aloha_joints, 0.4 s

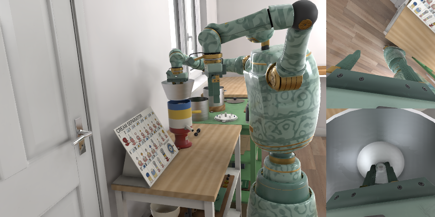R joints 96 50 -72 102 -138 134 112, 495 -264 311, 0 0 -100, 94 -34 0, 28. L joints 8 138 5 111 164 -91 45, 391 380 424, 0 0 -100, 0 -100 0, 110. Torso joints 288. Base. Camera 554 1473 662, 2 -97 -24, -100 0 -8
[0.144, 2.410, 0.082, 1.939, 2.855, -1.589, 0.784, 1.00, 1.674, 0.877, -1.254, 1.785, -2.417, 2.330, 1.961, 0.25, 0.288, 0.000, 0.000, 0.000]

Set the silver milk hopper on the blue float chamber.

[0.145, 2.409, 0.082, 1.939, 2.854, -1.589, 0.784, 1.00, 1.668, 0.877, -1.253, 1.787, -2.417, 2.326, 1.963, 0.00, 0.288, 0.000, 0.000, 0.000]
